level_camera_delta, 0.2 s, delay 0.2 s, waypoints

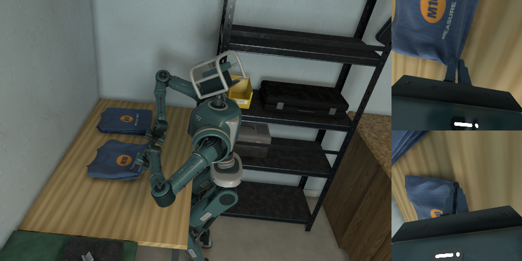R -165 1152 1537, -32 89 32, 93 36 -5, 6. L -186 1153 1305, -34 89 30, 93 37 -4, 7. Base. Camera 2025, 5 55 83, 100 -9 0

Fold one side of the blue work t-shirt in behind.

R540530495499500490498 L540530500499500490501 B500500500
